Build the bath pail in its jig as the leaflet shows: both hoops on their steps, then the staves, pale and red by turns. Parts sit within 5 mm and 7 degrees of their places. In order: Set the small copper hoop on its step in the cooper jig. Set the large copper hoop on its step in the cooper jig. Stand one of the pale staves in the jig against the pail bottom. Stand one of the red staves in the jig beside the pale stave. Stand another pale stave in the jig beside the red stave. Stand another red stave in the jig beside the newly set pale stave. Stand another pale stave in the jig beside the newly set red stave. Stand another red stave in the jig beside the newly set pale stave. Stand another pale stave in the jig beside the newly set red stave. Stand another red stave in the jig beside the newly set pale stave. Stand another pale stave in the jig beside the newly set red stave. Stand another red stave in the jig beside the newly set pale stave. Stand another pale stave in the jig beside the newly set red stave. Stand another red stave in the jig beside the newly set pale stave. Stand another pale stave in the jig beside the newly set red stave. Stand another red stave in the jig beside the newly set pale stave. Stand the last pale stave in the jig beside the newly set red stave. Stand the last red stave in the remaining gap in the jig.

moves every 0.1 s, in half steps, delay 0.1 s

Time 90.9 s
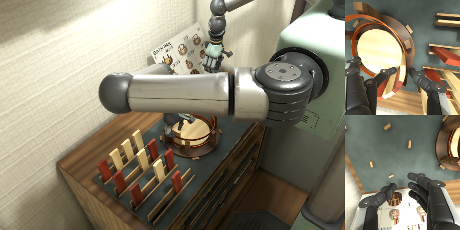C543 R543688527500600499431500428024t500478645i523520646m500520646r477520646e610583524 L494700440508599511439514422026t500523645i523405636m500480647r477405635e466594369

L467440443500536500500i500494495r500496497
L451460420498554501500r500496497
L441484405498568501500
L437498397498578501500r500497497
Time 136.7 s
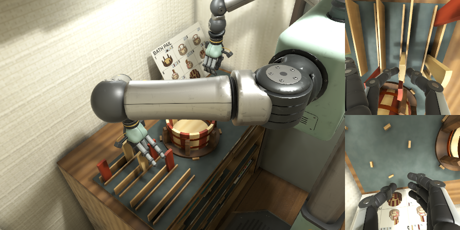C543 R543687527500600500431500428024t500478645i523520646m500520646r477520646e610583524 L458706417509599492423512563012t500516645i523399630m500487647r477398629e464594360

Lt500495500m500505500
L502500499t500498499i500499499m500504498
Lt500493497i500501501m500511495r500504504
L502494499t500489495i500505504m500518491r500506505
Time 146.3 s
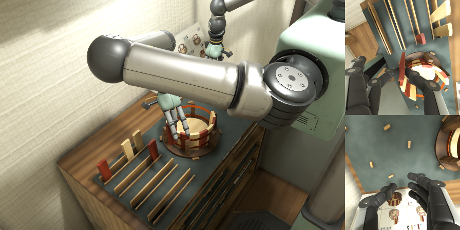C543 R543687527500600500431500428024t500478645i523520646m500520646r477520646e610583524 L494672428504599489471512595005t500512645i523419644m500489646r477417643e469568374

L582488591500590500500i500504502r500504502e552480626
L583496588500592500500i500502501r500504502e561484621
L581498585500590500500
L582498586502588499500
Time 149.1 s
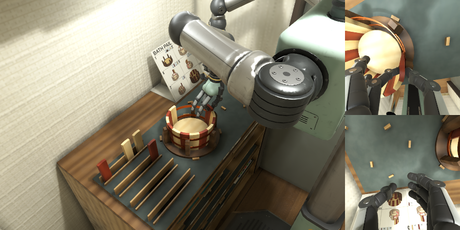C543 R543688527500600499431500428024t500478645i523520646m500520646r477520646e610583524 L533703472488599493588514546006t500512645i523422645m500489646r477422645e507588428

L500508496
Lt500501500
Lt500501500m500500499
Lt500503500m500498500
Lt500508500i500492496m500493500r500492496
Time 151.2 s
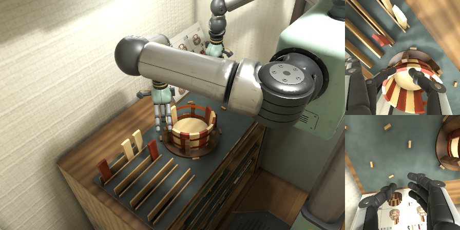C543 R543688527500600499431500428024t500478645i523520646m500520646r477520646e610583524 L476691447503599488481512597026t500523645i523404635m500479646r477398629e471587387

L391500448501432502500
L393500449501438502500
L402504453501446502500
L419510460500460500500
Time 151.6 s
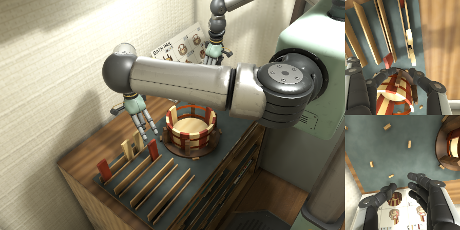C543 R543688527500600500431500428024t500478645i523520646m500520646r477520646e610583524 L452691436508599492436512576026t500523645i523404635m500479646r477398629e467590377

L443516471500474500500
L470518486501486502500
L489512492
hold
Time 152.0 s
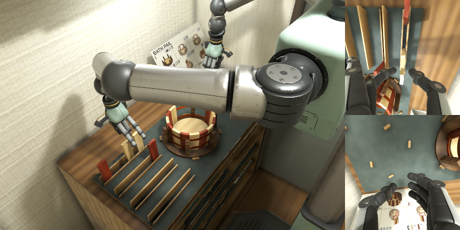C543 R543688527500600500431500428024t500478645i523520646m500520646r477520646e610583524 L440695431510599493423512563026t500523645i523404635m500479646r477398629e467593377

hold
hold
hold
hold
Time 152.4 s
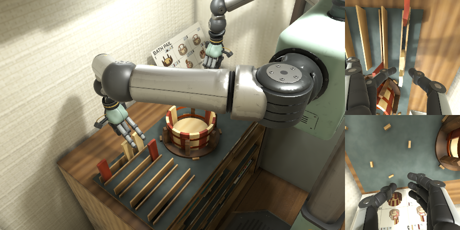C543 R543688527500600500431500428024t500478645i523520646m500520646r477520646e610583524 L440695431509599493424511563026t500523645i523404635m500479646r477398629e467593377

hold
L504498500
hold
hold
hold
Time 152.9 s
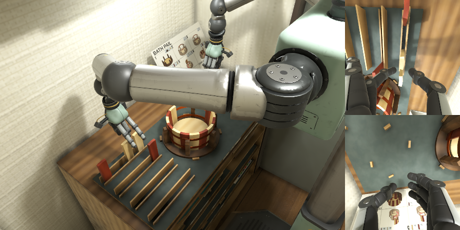C543 R543688527500600500431500428024t500478645i523520646m500520646r477520646e610583524 L441695432509599493424511563026t500523645i523404635m500479646r477398629e467593377

L504514496
L506530495499498498500t500498500i500493494m500501500
L506540495t500495500m500505500
L506540495t500495500
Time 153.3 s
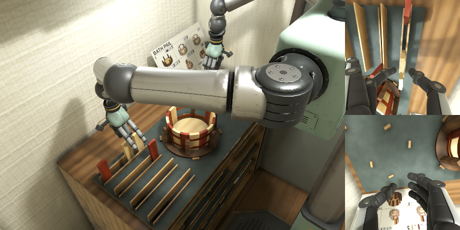C543 R543688527500600500431500428024t500478645i523520646m500520646r477520646e610583524 L441701431510599493423512563023t500521645i523402633m500480646r477398629e468596378

L506530495t500495500m500505500
L504520496t500495500m500505500e506510512
L504508498t500495500m500505500
Lt500495500m500505500
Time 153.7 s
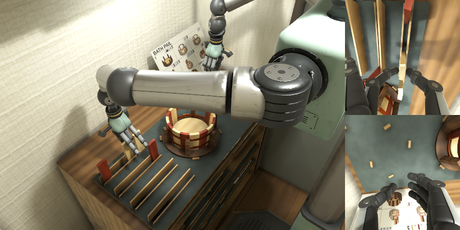C543 R543688527500600500431500428024t500478645i523520646m500520646r477520646e610583524 L442706431510599493423512563011t500515645i523400631m500486647r477398629e469599379

Lt500495500m500505500
Lt500499499m500502499
Lt500495497i500499499m500509496r500502502
L501496497t500490495i500502502m500516492r500504504
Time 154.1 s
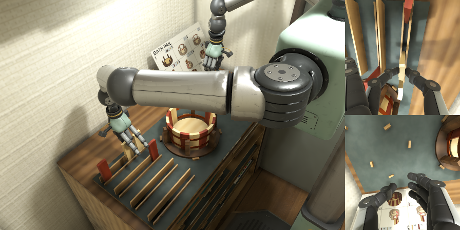C543 R543688527500600500431500428024t500478645i523520646m500520646r477520646e610583524 L442706431510599493423512563008t500514645i523400631m500488647r477398629e469599379

L501486497t500487494i500506505m500519491r500506505
L502470499t500488495i500507506r500506505
L500450500i500507505r500506505
L498434501i500506504r500507505
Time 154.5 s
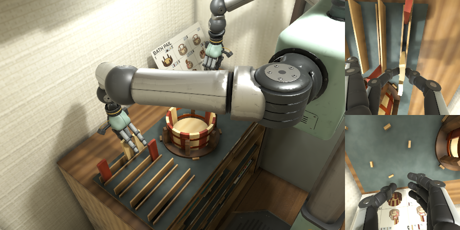C543 R543688527500600500431500428024t500478645i523520646m500520646r477520646e610583524 L442700431510599493423512563006t500512644i523407637m500489646r477404635e468595378

L496410502500508500500i500505503r500507505
L501394506500520500500i500506504r500506504e505428509
L520390517500530500500i500506504r500506504e509420518
L543404528500538500500e514426524
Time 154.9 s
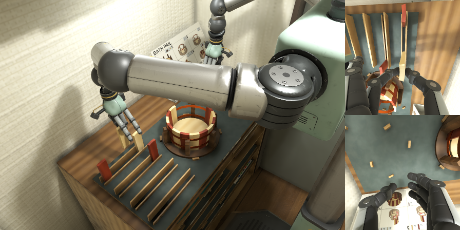C543 R543688526500600499431500428024t500478645i523520646m500520646r477520646e610583524 L442679433508599492432512573006t500512644i523414641m500489646r477412640e468580376

L574440544500544500500i500502501e520440535
L596474552497548499500
L607490560497552499500
L607496560500554500500
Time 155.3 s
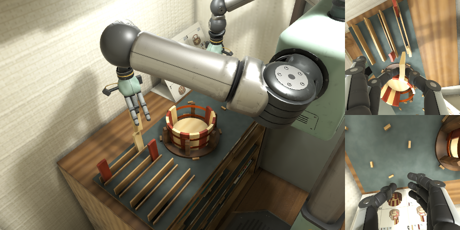C543 R543688527500600500431500428024t500478645i523520646m500520646r477520646e610583524 L461671444505599489463512592006t500512644i523416643m500489646r477415642e472571384

L608498558502556499500i500501501
L609498557502556499500
L609498557500556500500
L608498558500554500500i500497498e551490575
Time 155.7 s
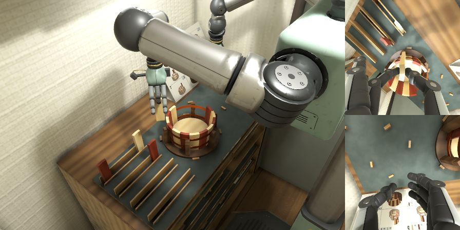C543 R543688527500600500431500428024t500478645i523520646m500520646r477520646e610583524 L484671457500599488504512599006t500512644i523416643m500489646r477415642e479569398

L608500560502554499500e558488576
L607500556502552499500e561494572
L608498558502550499500i500500499
L601498554500544500500
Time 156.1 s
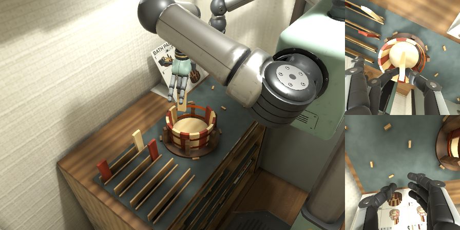C543 R544688527500600499431500428024t500478645i523520646m500520646r477520646e610583524 L508671470495599489543512589006t500512644i523414641m500489646r477415642e493566413

L594498549500536500500i500503501
L582500542502528499500i500506503
L560502530502520499500
L535506516502510499500i500506503
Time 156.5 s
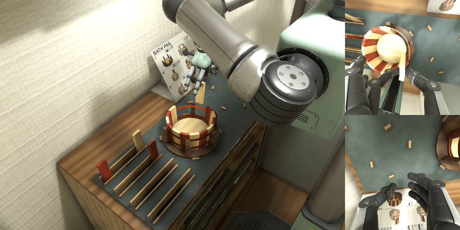C543 R544688527500600499431500428024t500478645i523520646m500520646r477520646e610583524 L526671480493599491562512577006t500512644i523419644m500489646r477415642e506567424

L515504504
L504500498
L500498496500500500500
hold
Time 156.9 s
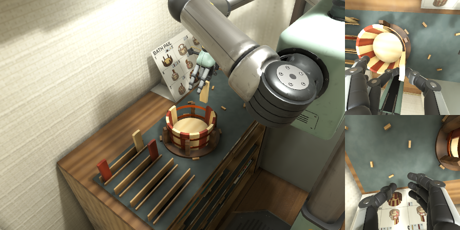C543 R543688527500600500431500428024t500478645i523520646m500520646r477520646e610583524 L528672481493599491563512577006t500512644i523422645m500489646r477415642e508568425

L501500497
L501516497499504503500
L502534495497506504500
L500548491
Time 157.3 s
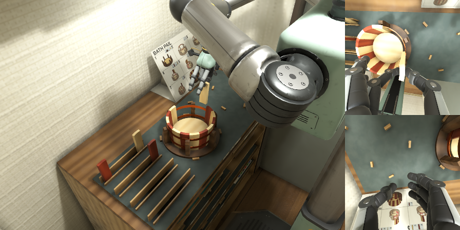C543 R544688527500600499431500428024t500478645i523520646m500520646r477520646e610583524 L528676481491599490565513575006t500512644i523422645m500489646r477415642e509570427

L495558491
L495564491500500500500
L495564491e503554510
L499558494e496558506
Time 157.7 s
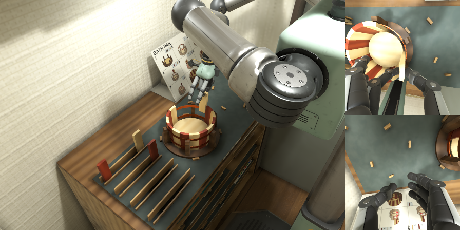C543 R543688527500600499431500428024t500478645i523520646m500520646r477520646e610583524 L527690480491599489565514575006t500512644i523422645m500489646r477415642e509580428

L501548493e500548504
L502534495
L503524496
L501520497
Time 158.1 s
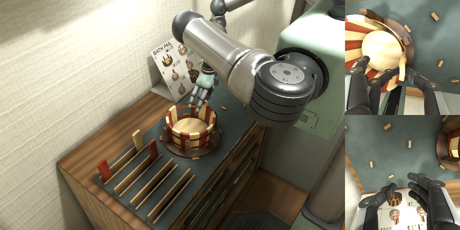C543 R543688527500600499431500428024t500478645i523520646m500520646r477520646e610583524 L528698480491599489565514575006t500512644i523422645m500489646r477415642e509587429

L500522496t500491496m500513494e502528504
L500520496t500497499m500505498e502528504
L500516496t500501500m500499500
L500508496
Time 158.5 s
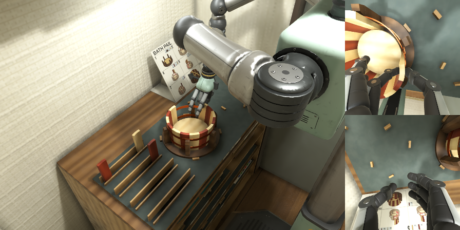C543 R543688527500600499431500428024t500478645i523520646m500520646r477520646e610583524 L527703480491599489565514575008t500513644i523422645m500488646r477415642e510591429

Lt500501500
Lt500501500m500500499
Lt500503500m500498500
Lt500508500i500492496m500493500r500494496
Li500486492m500492500r500491494
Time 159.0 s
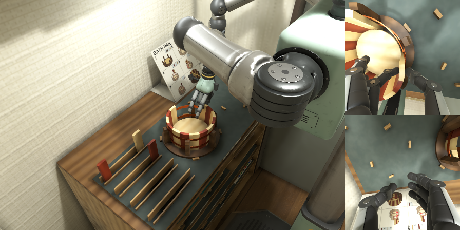C543 R543688527500600499431500428024t500478645i523520646m500520646r477520646e610583524 L528703479491599490565514575012t500515645i523422645m500486646r477415642e509592429

Li500486492m500494500r500487491
L499498494i500487491r500489491
Li500489492
Lt500501500i500491493r500495495
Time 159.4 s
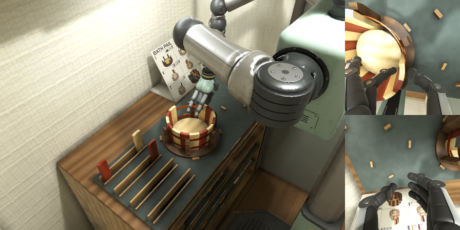C543 R543688527500600499431500428024t500478645i523520646m500520646r477520646e610583524 L527704479491599489565514575025t500522645i523406636m500479646r477402633e509592429

Li500494495r500496497
Li500496497
L501486497
L502464499
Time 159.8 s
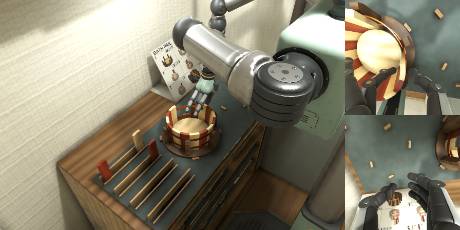C543 R543688527500600499431500428024t500478645i523520646m500520646r477520646e610583524 L527703479491599489565514575026t500522645i523397629m500479646r477397629e509591429

L487446487500490500500
L458442461500470500500
L428452438502450499500
L409476423502436499500
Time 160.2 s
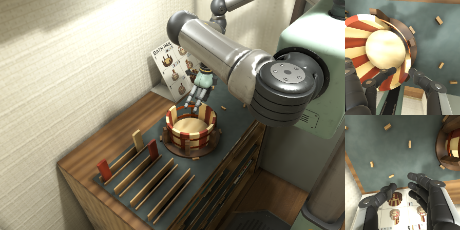C543 R544688527500600499431499428024t500478645i523520646m500520646r477520646e610583524 L522692475492599489553514584026t500522645i523397629m500479646r477397629e497584421

L403494414499426498500
L406500415499422498500e424502415
L407498417500418500500e433490413
L408496416500416500500e439498405
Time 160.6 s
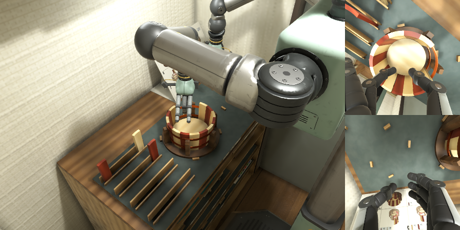C543 R543688527500600499431500428024t500478645i523520646m500520646r477520646e610583524 L500691457500599487499513599026t500522645i523397629m500479646r477397629e479583401

L408498416502418499500e444506398
L405500414501422502500e449512394
L409502418501432502500e463512404
L421508428500446500500
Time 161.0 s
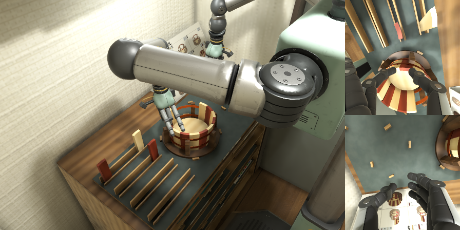C543 R543687527500600499431500428024t500478645i523520646m500520646r477520646e610582524 L479691439507599491442512581026t500522645i523397629m500479646r477397629e468585378

L439514446500462500500
L465518466500478500500
L486516485
L497508495499498503500
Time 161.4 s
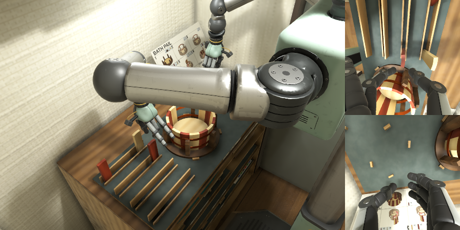C543 R543688526500600500431500428024t500478645i523520646m500520646r477520646e610583524 L468694429510599493424512564026t500522645i523397629m500479646r477397629e465588369

hold
L502498499500500500500
hold
hold
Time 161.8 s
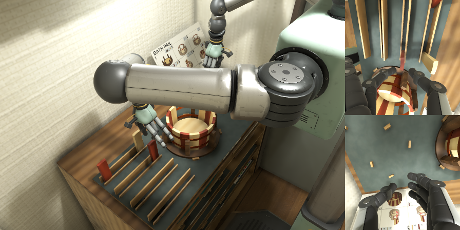C543 R543688527500600500431500428024t500478645i523520646m500520646r477520646e610583524 L467695429509599493424512563026t500522645i523397629m500479646r477397629e465588369

hold
hold
L504498500
hold
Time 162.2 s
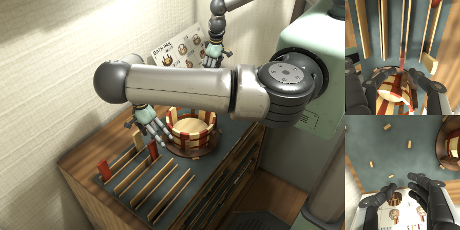C543 R543688527500600500431500428024t500478645i523520646m500520646r477520646e610583524 L467695429509599493424512563026t500522645i523397629m500479646r477397629e465588369

L504498500
hold
hold
L503514496
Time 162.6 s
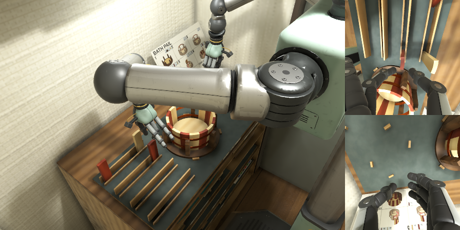C543 R543688527500600500431500428024t500478645i523520646m500520646r477520646e610583524 L468695430509599493424512563026t500522645i523397629m500479646r477397629e466588369

L504532496500498500500t500499500m500501500
L506542495t500496500m500504500
L506540495
L504530496t500496500m500504500
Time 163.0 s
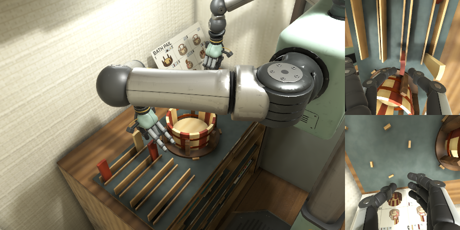C543 R543688527500600500431500428024t500478645i523520646m500520646r477520646e610583524 L469703429509599493423512563021t500520645i523397629m500482646r477397629e466593371

L504520496500500500500t500496500m500504500
L504508498t500496500m500504500
Lt500496500m500504500
Lt500496500m500504500
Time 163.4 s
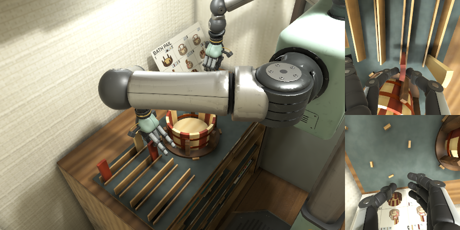C543 R543688527500600500431500428024t500478645i523520646m500520646r477520646e610583524 L469706429510599493423512563012t500516645i523397629m500486646r477397629e466594371

Lt500496500m500504500
Lt500496500m500504500
L501496497t500498499m500504498
L499486498t500494497i500503502m500511495r500503502
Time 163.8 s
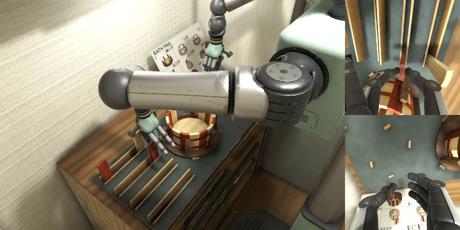C543 R543688527500600500431500428024t500478645i523520646m500520646r477520646e610583524 L469706429510599493423512563008t500514645i523397629m500488647r477397629e466594371

L500472500t500489495i500506505m500517492r500506505
L500452500i500506505m500517492r500506505
L498434501t500488495i500506505m500518492r500506505
L497414504500508500500i500506505r500506505e502450499
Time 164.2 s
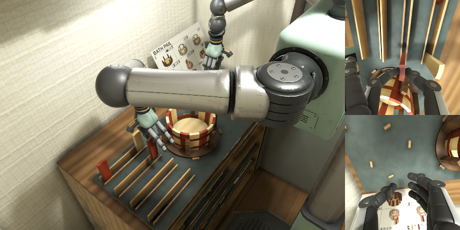C543 R543688527500600500431500428024t500478645i523520646m500520646r477520646e610583524 L468696429509599493423512563006t500513644i523404634m500489646r477404635e465589369

L502396513500518500500i500507505r500507505e505438509
L521398532499530498500i500507505r500507505e513434534
L544410556499540498500e524428566
L563440571498548501500e533446584
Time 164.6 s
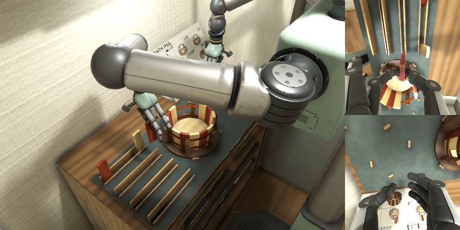C543 R543688526500600500431500428024t500478645i523520646m500520646r477520646e610583524 L472676436508599491438512578006t500513644i523411640m500489646r477411640e468574374

L575460586500552500500e540468596
L582484586500554500500e546488604
L582492586500554500500e556490606
L584498587500556500500
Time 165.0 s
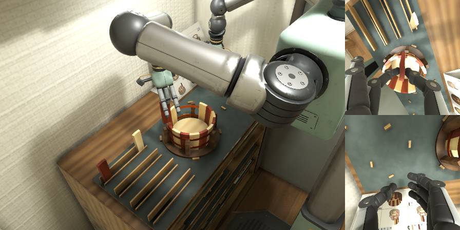C543 R543688527500600499431500428024t500478645i523520646m500520646r477520646e610583524 L489671455503599488474512596006t500513644i523412641m500489646r477412641e478569396

L584498586503554501500
L584498586503552501500
L581498585500548500500
L575500577500540500500
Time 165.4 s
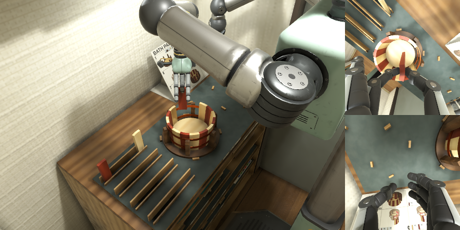C543 R543688527500600500431500428024t500478645i523520646m500520646r477520646e610583524 L508671474498599488513512598006t500513644i523412641m500489646r477412641e495569416

L565502566502530499500
L542504544502518499500
L522504522503508501500
L511502508
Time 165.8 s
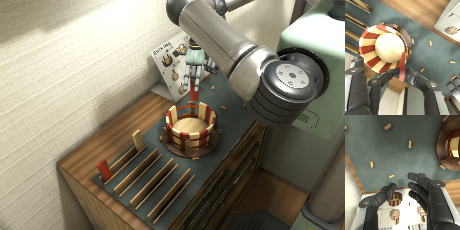C543 R544688527500600499431500428024t500478645i523520646m500520646r477520646e610583524 L518672486497599488529512595006t500513644i523412641m500489646r477412641e507571425

hold
hold
hold
hold
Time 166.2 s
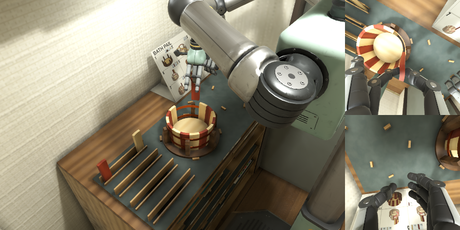C543 R543688527500600500431500428024t500478645i523520646m500520646r477520646e610583524 L518672486497599489529512595006t500513644i523412641m500489646r477412641e507571426

hold
L499498494500502500500
hold
L499498494500500500500
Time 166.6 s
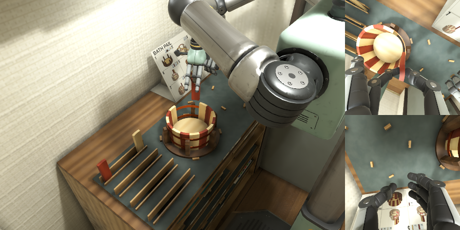C543 R544688527500600499431500428024t500478645i523520646m500520646r477520646e610583524 L518672486496599489529512595006t500513644i523412641m500489646r477412641e507571426

hold
hold
L496514497499502498500
L494532496497502499500
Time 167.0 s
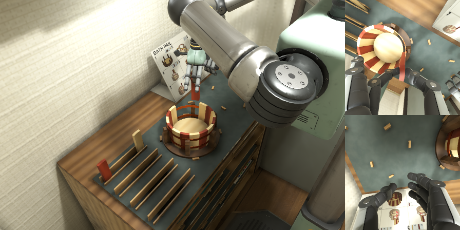C543 R544688527500600499431500428024t500478645i523520646m500520646r477520646e610583524 L518673486497599488530512595006t500513644i523412641m500489646r477412641e507572426

L495546494497502499500
L498556492
L499564489
L499564489
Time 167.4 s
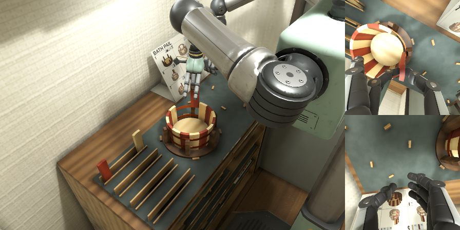C543 R543688527500600499431500428024t500478645i523520646m500520646r477520646e610583524 L517686485497599487531513594006t500513644i523412641m500489646r477412641e508580428

L498554492
L500546496e505548506
L504536496
L503524496
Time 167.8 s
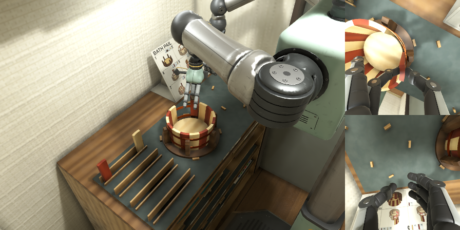C543 R543688527500600499431500428024t500478645i523520646m500520646r477520646e610583524 L517696485497599487531513594006t500513644i523412641m500489646r477412641e508589429

L502520495
L502522495t500491496m500513494
L502522495t500497499m500505499
L502516495t500501500m500499500
